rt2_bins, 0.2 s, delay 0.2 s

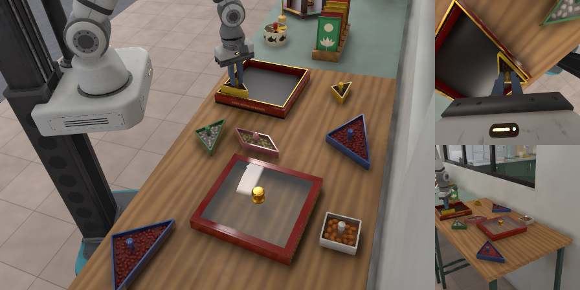R 452 52 82, 0 0 -100, -93 -38 0, 14. Camera 442 -987 741, -5 75 -66, 100 -1 -9

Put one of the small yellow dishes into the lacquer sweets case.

0 128 128 124 128 128 128 254
